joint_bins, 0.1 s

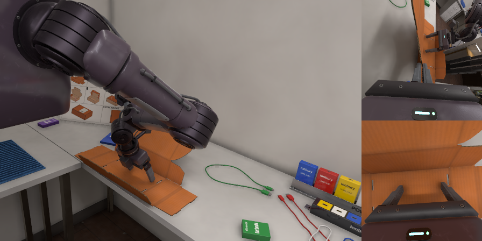R joints 51 25 -92 96 -52 -59 139, 431 -28 818, 43 1 -90, 2 -100 0, 100. L joints 79 13 -142 23 -46 95 50, 559 179 940, -42 -68 -60, -82 0 58, 4. Torso joints 819. Base. Camera -207 -679 1387, 74 57 -37, 63 -77 8

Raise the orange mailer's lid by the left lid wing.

128 128 128 128 128 128 128 232 130 142 155 145 106 94 104 0 128 128 128 128
